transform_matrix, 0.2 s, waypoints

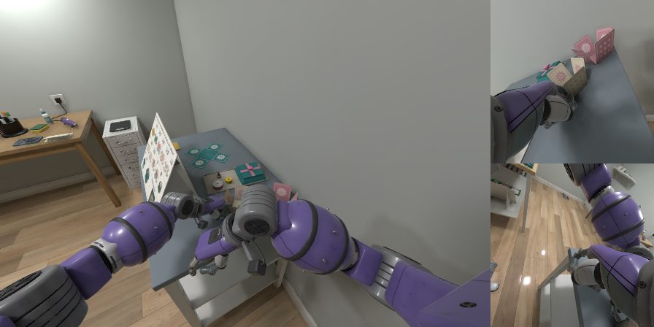R 361 -37 118, -4 -10 -99, 41 91 -11, 0, tips 33 78 95, 29 110 121, 5 40 64, -10 38 59. L 578 -76 3, -1 -11 -99, -61 79 -8, 0, tips 33 -78 94, 28 -110 121, 6 -41 64, -10 -38 59. Base. Camera 157 -29 576, 76 -27 -60, -34 -94 0
right matrix: -0.912 0.409 -0.042 0.361 0.411 0.906 -0.099 -0.037 -0.002 -0.108 -0.994 0.118; gripper: 0.000; thumb: 0.033 0.078 0.095; index: 0.029 0.110 0.121; middle: 0.005 0.040 0.064; ring: -0.010 0.038 0.059
left matrix: -0.795 -0.607 -0.008 0.578 -0.603 0.790 -0.109 -0.076 0.072 -0.081 -0.994 0.003; gripper: 0.000; thumb: 0.033 -0.078 0.094; index: 0.028 -0.110 0.121; middle: 0.006 -0.041 0.064; ring: -0.010 -0.038 0.059
base: 0.000 0.000 0.000

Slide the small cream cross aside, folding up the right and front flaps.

right matrix: -0.912 0.409 -0.043 0.362 0.411 0.906 -0.098 -0.037 -0.001 -0.107 -0.994 0.117; thumb: 0.033 0.078 0.096; ring: -0.010 0.037 0.060
left matrix: -0.794 -0.608 -0.009 0.582 -0.605 0.790 -0.097 -0.093 0.066 -0.071 -0.995 0.017; thumb: 0.033 -0.079 0.094; index: 0.029 -0.109 0.121; ring: -0.010 -0.038 0.058
